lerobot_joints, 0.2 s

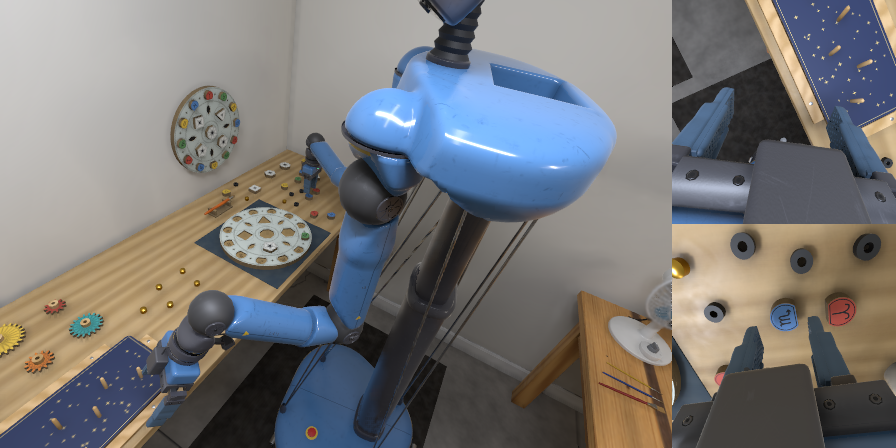R joints 42 21 78 0 -100 -35, 441 -540 57, 0 0 -100, -13 -99 0, 46. L joints 44 -7 133 -1 -94 1, 356 487 187, 36 38 -85, 72 -70 0, 94. Torso joints 774. Base. Camera 26 706 880, 17 -78 -61, -94 -32 15
{"right_j1.pos": 41.9, "right_j2.pos": 21.3, "right_j3.pos": 78.1, "right_j4.pos": 0.0, "right_j5.pos": -99.6, "right_j6.pos": -34.6, "right_grip.pos": 49, "left_j1.pos": 43.9, "left_j2.pos": -7.4, "left_j3.pos": 132.7, "left_j4.pos": -1.0, "left_j5.pos": -93.7, "left_j6.pos": 1.3, "left_grip.pos": 100, "t1.pos": 774.2, "forward.pos": 0.0, "left.pos": 0.0, "turn_left.pos": 0.0}

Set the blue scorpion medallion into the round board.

{"right_j1.pos": 41.8, "right_j2.pos": 21.2, "right_j3.pos": 76.1, "right_j4.pos": 0.0, "right_j5.pos": -97.5, "right_j6.pos": -35.5, "right_grip.pos": 49, "left_j1.pos": 43.9, "left_j2.pos": -7.4, "left_j3.pos": 132.7, "left_j4.pos": -1.1, "left_j5.pos": -93.7, "left_j6.pos": 1.4, "left_grip.pos": 100, "t1.pos": 774.1, "forward.pos": 0.0, "left.pos": 0.0, "turn_left.pos": 0.0}
